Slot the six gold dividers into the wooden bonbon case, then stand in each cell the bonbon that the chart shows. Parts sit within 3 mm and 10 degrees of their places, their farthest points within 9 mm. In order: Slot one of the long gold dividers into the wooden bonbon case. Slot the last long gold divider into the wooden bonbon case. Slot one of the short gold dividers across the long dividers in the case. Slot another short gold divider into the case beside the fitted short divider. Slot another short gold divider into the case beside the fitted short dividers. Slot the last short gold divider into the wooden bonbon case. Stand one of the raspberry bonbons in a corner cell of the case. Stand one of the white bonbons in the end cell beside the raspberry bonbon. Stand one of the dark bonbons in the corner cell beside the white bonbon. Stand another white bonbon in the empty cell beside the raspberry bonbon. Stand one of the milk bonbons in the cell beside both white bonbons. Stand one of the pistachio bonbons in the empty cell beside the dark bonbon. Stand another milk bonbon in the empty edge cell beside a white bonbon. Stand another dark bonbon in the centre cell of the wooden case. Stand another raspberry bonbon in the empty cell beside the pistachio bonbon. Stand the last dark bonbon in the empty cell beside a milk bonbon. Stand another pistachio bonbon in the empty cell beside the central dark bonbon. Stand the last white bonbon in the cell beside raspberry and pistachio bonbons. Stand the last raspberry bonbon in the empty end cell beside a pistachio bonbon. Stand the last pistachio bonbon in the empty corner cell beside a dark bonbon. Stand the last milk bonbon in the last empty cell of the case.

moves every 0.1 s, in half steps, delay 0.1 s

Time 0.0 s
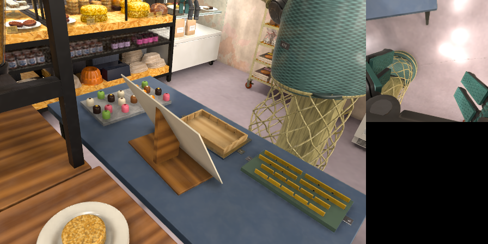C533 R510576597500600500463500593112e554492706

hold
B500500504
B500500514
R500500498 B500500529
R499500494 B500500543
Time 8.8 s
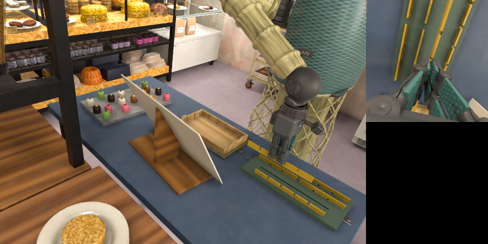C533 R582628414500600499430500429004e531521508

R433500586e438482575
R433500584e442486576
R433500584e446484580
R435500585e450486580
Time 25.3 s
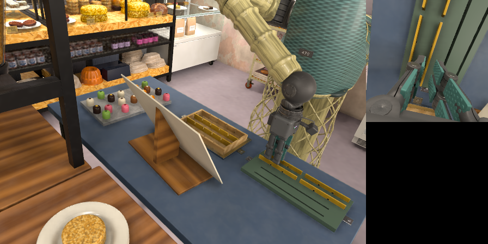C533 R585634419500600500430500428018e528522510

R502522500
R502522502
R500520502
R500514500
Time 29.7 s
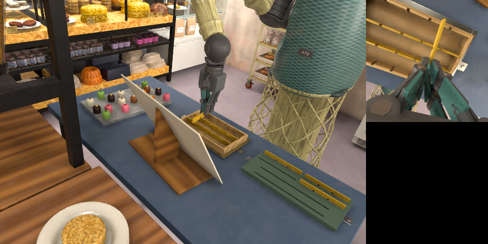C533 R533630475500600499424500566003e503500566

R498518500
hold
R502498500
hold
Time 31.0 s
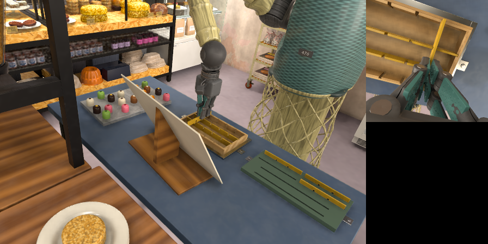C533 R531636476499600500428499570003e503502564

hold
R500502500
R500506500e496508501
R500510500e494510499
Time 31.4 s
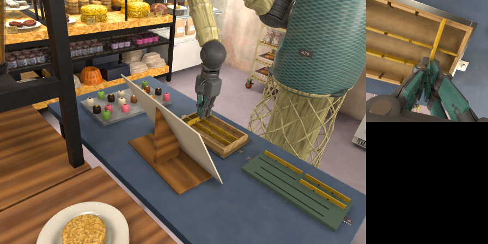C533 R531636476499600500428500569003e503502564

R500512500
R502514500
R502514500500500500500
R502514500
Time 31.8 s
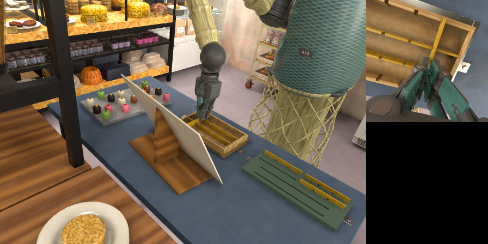C533 R531638476499600500428499569003e503503563

R502514500
R500512500
R500512500
R500510500
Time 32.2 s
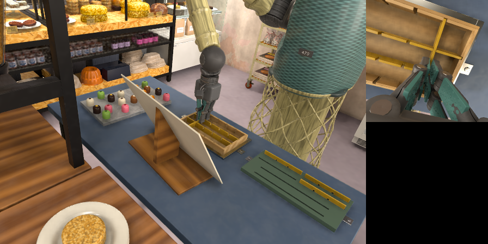C533 R531640476499600500428500569003e503504562

hold
hold
hold
R500506500500500500512
R500502500
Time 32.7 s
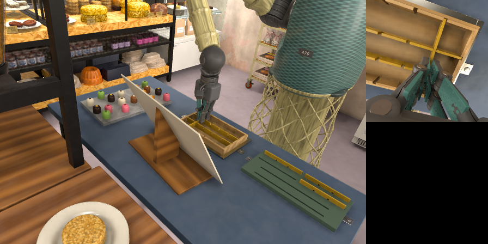C533 R531640476499600500428500569004e503504562

R500498500
hold
hold
hold
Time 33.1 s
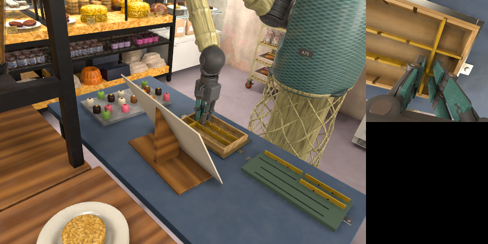C533 R532640476499600500428500569018e503504562

hold
hold
hold
R502484498e499498510
R502468498500498500500
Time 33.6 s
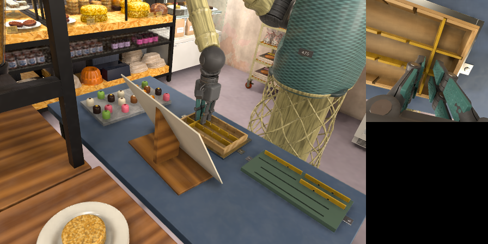C533 R531640476499600500428500569018e503504562

R509452493500488500500
R520448486500476500500
R534464472500468500500e508492487
R547484461500464500500e508504465
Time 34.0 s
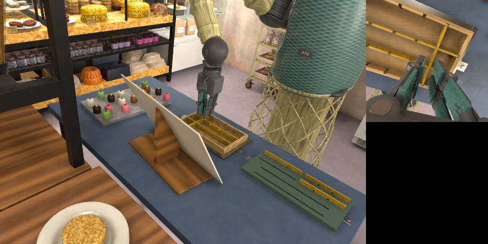C533 R533631475499600499422500563018e504500565

R552498456502462500500e512510451
R554500454500462500500
R554500456500462500500
R554498456500462500500e516510450
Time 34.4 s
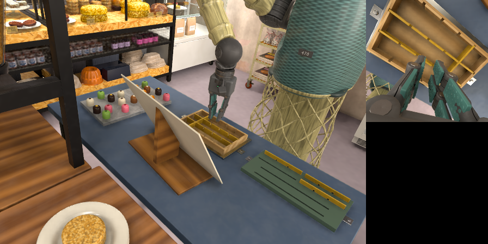C533 R544630466499600500408499539018e507502556

R554500454500462498500e514516451
R552502454500464498500e516514452
R552500456498464500500e518512452
R556500456498462500500e520514452
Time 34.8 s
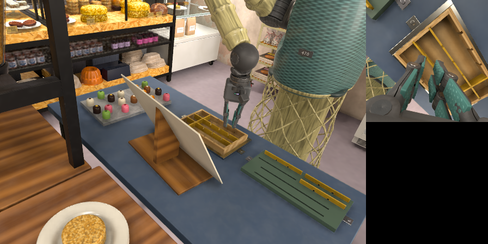C533 R555629456500600500401500512018e511504544

R554498456498462500500e522514452
R554500456500464500500e522516452
R552500456500464500500e524516451
R552500456500462500500e524518453
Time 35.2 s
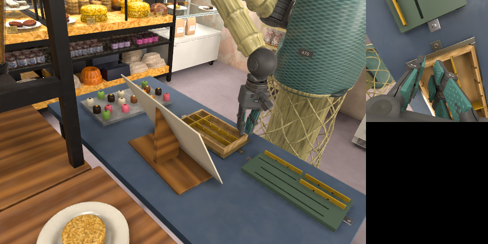C533 R566629447499600500401499484018e515507534

R554500456498462500500e526518453
R552500456498464500500e526518455
R554500456500464500500e528520455
R554500456500462500500
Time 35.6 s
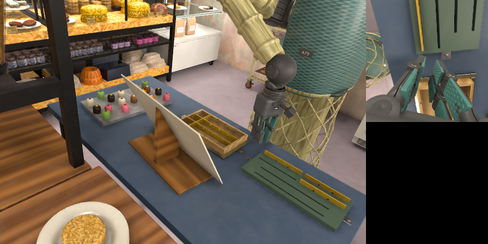C533 R578629437499600500410499457018e521511523

R552504456500462500500
R549510460498464498500
R536520472498474498500e516528470
R516524486498484500500e506526481
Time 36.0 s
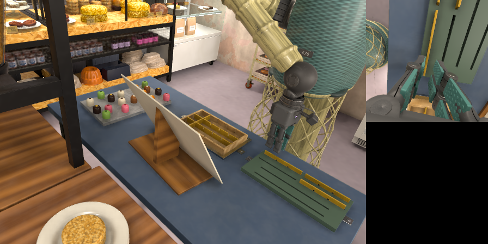C533 R589631428500600500425500434018e528515513

R504518497500492500500
hold
hold
hold
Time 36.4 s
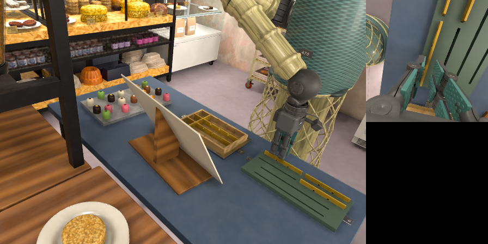C533 R591634426500600500430500428018e529519511

R500506500
R500514500
R502522500
R502524500
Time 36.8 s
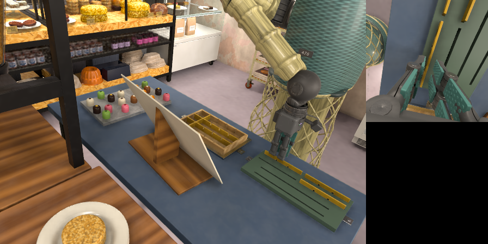C533 R591635426500600500430500428018e529519510

R500520500
R500514500
hold
hold
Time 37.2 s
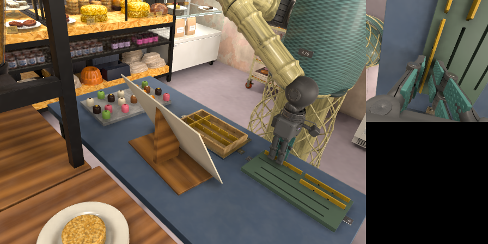C533 R591640426500600500430500428018e529521509

hold
R500500500500500500482
hold
hold
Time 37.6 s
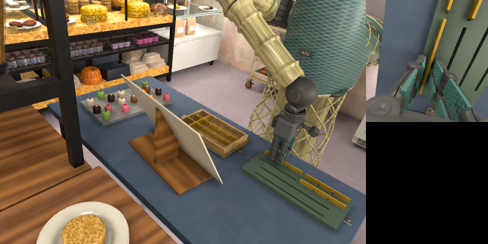C533 R591640426500600500430500428012e529521509

hold
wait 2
R500488500
R500476500e495492507
R500464500e495486511
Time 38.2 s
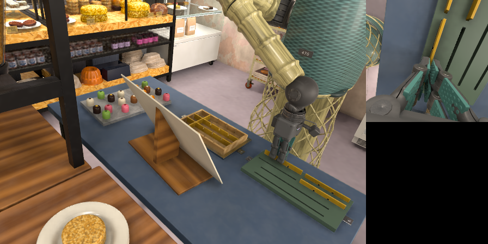C533 R591638426500600500430500428003e529521509

R498460504500504500500e496478514
R489458511500516500500e491470523
R475462521500530500500e486466531
R464476530500536500500e479470536
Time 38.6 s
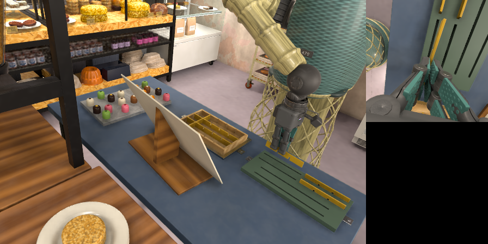C533 R589630427500600499425499434003e528516513

R457490535500538500500e475480537
R455500537502538500500
R455500537502536500500
R455498539502536500500
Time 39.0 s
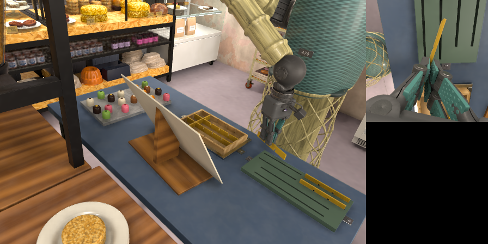C533 R580628435500600500409500458003e523511521

R455498537500536500500e477484539
R455500537500538500500e477488539
R455500537500538500500e479486540
R457500539502536500500e481484538
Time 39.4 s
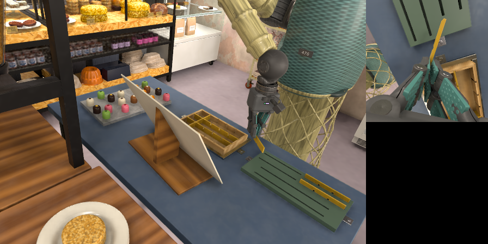C533 R570628443500600499401500485003e518507529

R455498537502536500500e481484540
R455500537502538500500e483486540
R453500537500538500500e483486542
R455500539500536502500e483486542
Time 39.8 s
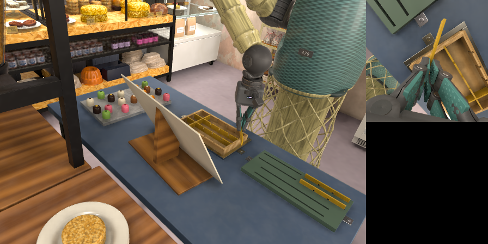C533 R560628451500600500401500513003e514504538

R457498537500536502500
R455500537502538500500
R455500537502538500500
R455500537500536500500e485490542
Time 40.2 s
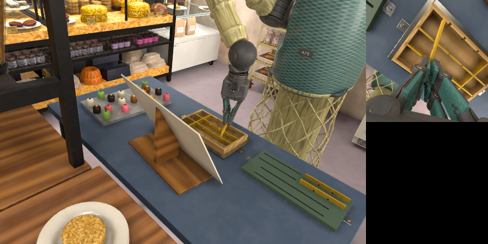C533 R551628459500600500408500540003e511501547

R455500537500536500500e485494542
R457508535500536500500e488496535
R464520532502536500500e491500523
R477528519502524500500e495506505
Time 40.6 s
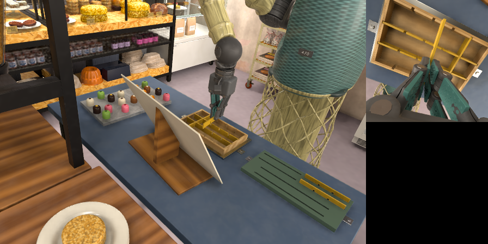C533 R541629467500600499422500563003e508499556

R491526507500512500500e497508496
R498516502e499506494
Re500502498
hold
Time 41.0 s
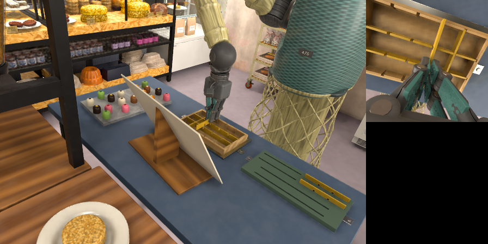C533 R539634469500600500428500569003e507500556

hold
hold
R500504500
R500506498500502500500
R500508498
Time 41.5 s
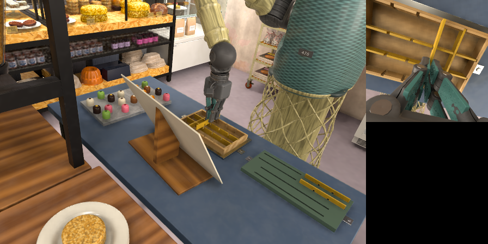C533 R539634469500600500428500569003e507500556

R500508498
hold
hold
R502500500
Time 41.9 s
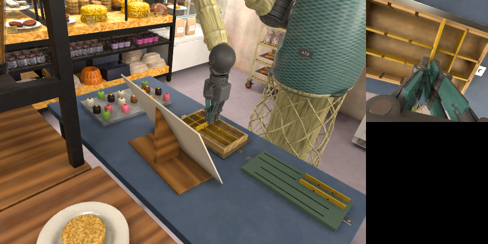C533 R539636469500600500428500570003e507501555

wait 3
R500504500
R500508500
R502510500
R502512500
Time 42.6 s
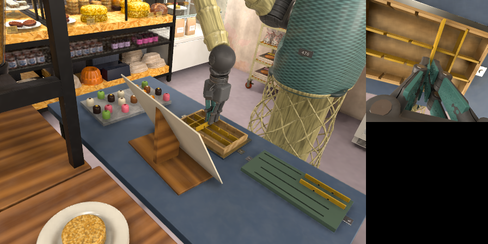C533 R539636469500600500428500570003e507501555

R500514500
R500514500e497512494
R500514500e497512494
R500514500e497510494
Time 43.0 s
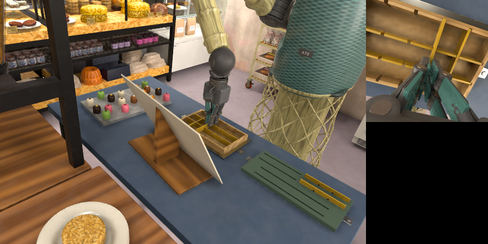C533 R539639469500600500428500570003e507502554

R500514500e499510494
R500512500e499508494
R500510500e499506496
Re499506496
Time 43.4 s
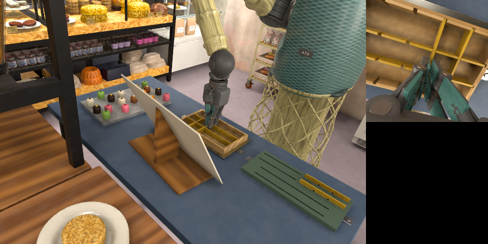C533 R539640469500600499428500570003e507503553

hold
hold
hold
R500504500502500500512
R500500500
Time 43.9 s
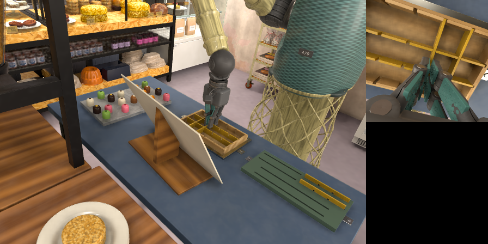C533 R539640469500600500428500570003e507503553

R502496500500500500500
hold
hold
hold
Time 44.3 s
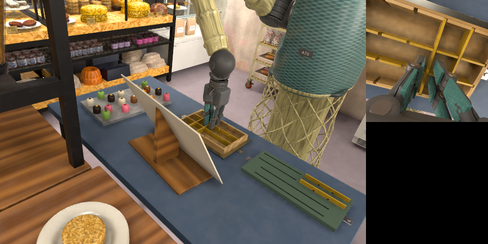C533 R539640469500600500428500570018e507503553

hold
R500500500
hold
hold
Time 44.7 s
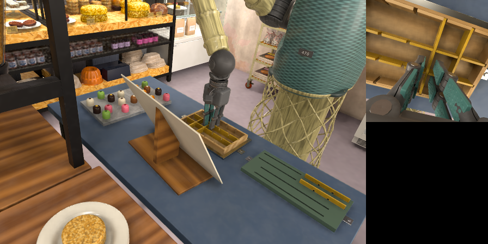C533 R539640469500600500428500570018e507503553

R500486500
R502468498500498500500e500488516
R514450488500486500500e503484512
R527446473500474500500e508484499
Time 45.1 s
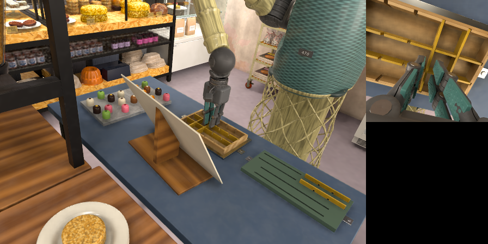C533 R539637469500600500428500569018e507502554

R544462453500466500500e518494468
R560488439500464500500e523508442
R565500433500462500500e524516432
R565500433500462500500e527518431
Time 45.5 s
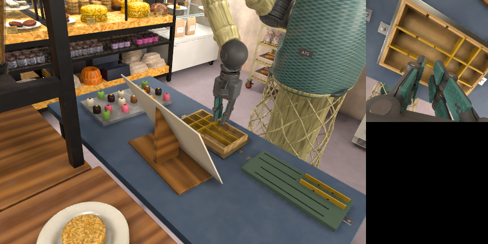C533 R548629460500600500414500551018e510500549

R562500437500464500500e528520433
R564500435500462500500e530520435
R564500435498462500500e530522439
R565500433498462500500e532524439
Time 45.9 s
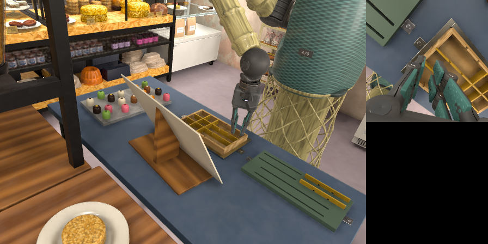C533 R561629446499600501403499525018e517504534

R562500435498462500500e534524440
R562500435498462500500e536524440
R562500435500464500500e537526442
R564500435500464500500e539528442
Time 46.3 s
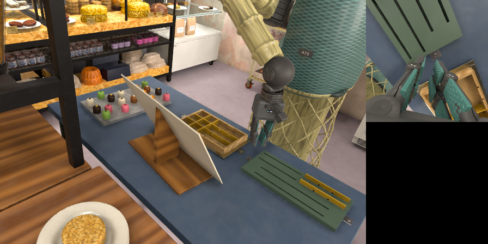C533 R575629431499600500400499497018e524510520

R564500435498462500500e541528445
R564500435498462500500e543528445
R562500435498462500500e545532445
R562500435498462500500e547532447
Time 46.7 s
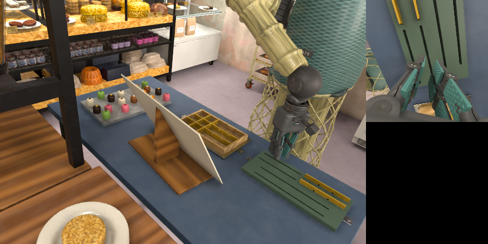C533 R588629417499600500405499469018e533516508

R564500435498462500500e551534448
R564502437498464500500e553534450
R562504437498464500500e554534452
R555510442500466500500e552538456
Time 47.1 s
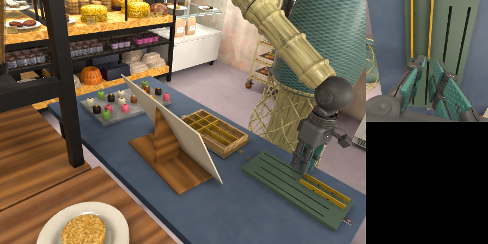C533 R602629403499600500417499444018e544523496

R539518460500474500500
R519526480498484500500
R505518495
hold
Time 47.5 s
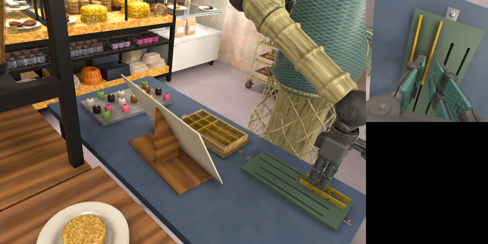C533 R610633394499600500430500429018e553531489

hold
hold
hold
hold
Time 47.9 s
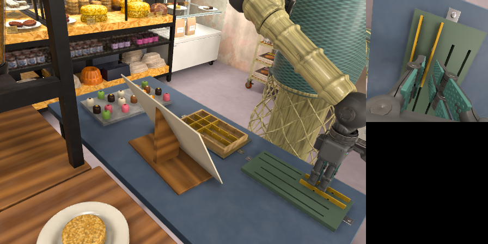C533 R611634394499600499430499429018e553531489

hold
R498500502
hold
hold
hold
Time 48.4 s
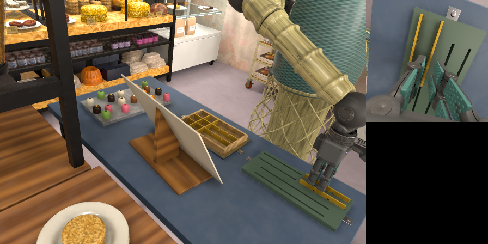C533 R610634395499600499430499429018e552531489

R500506498
R500514498
R500522500
R500524500
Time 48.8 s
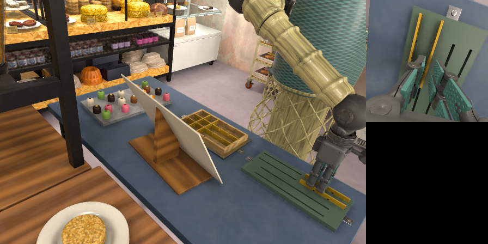C533 R610636394499600499430499429018e553532489

R500518500
R500514500
hold
hold
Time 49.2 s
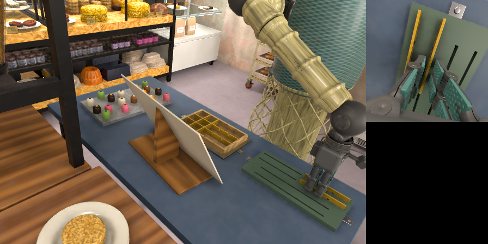C533 R610640394499600499430499429018e553534488

hold
R500500500500500500482
hold
hold
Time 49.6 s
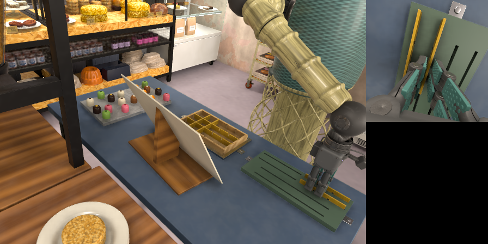C533 R610640394499600499430499429005e553534488

hold
hold
hold
R500488500e494502503
R500476500e493494505
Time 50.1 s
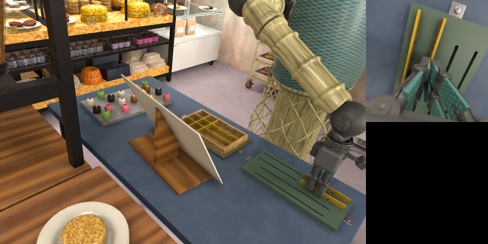C533 R610640394499600499430499429003e553534488

R500464502
R497454506500504500500
R481454520500518500500
R463462538502530500500e464460534
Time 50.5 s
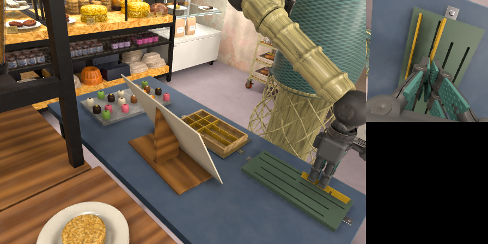C533 R609632395499600499428499431003e552530490

R451478550502536498500e453466541
R447492556500538498500e450466544
R447500558500538500500e454468545
R444500560502538500500e456470545
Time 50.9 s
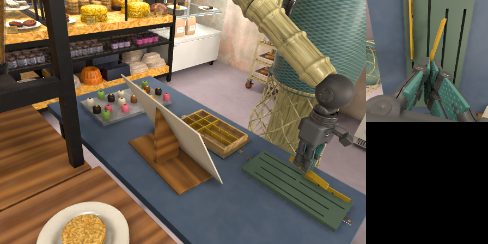C533 R599628406500600499412499452003e543521498

R445500558502536500500e458472545
R445500558502536500500e460472545
R447500558502538500500e462472548
R444500560502538500500e464472550
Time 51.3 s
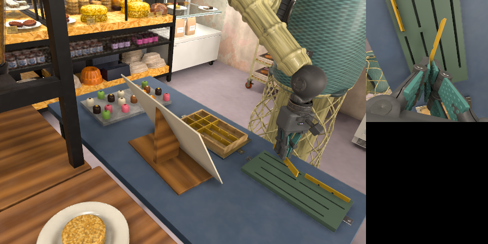C533 R587628419500600499402499478003e533515508

R447498556500536500500e466472550
R445500558502538500500e468474548
R445498558502538500500e470474551
R447500558502536500500e469476553
